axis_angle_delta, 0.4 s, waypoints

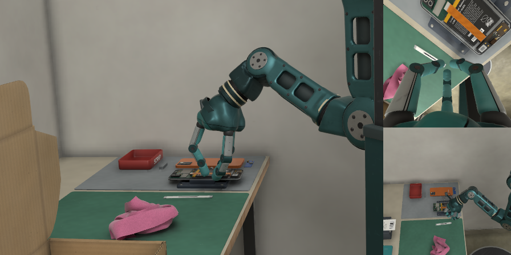R 354 173 49, 10 18 -98, -50 -84 -21, 14, tips 0 -15 153, 13 7 153, -14 8 153. Base. Camera -823 703 395, 91 -38 -19, -39 -92 -6

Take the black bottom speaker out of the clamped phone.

position: 3.4 -6.4 -0.4; rotation: -0.76 0.49 -0.43 12.1; gripper: 1.4; thumb: 0.0 -0.1 0.0; index: 0.1 0.0 0.0; middle: 0.1 0.0 0.0
base: 0.0 0.0 0.0
